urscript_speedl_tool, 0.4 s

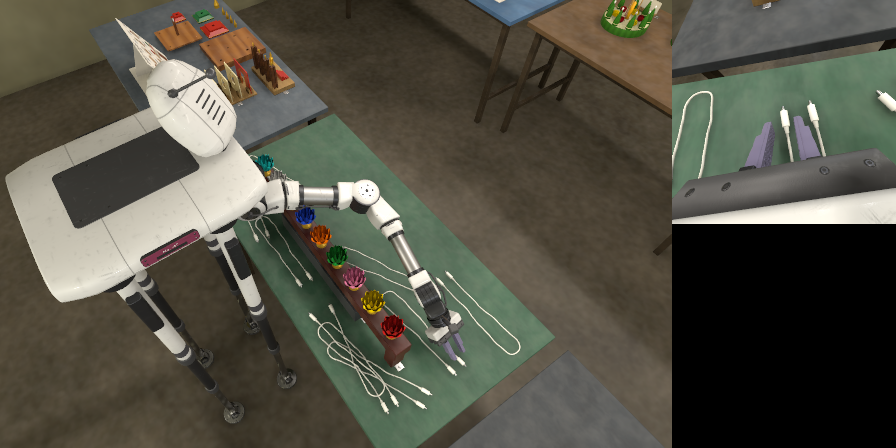R 349 1414 487, 45 71 -55, -77 0 -64, 28. Base. Camera 2248, -2 82 57, 100 2 0

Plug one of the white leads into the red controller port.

speedl(in_tool([-0.007, 0.001, 0.053, -0.01, 0.00, 0.01]), a=5)
rq_move(189)
set_base([0.000, 0.000, 0.000])
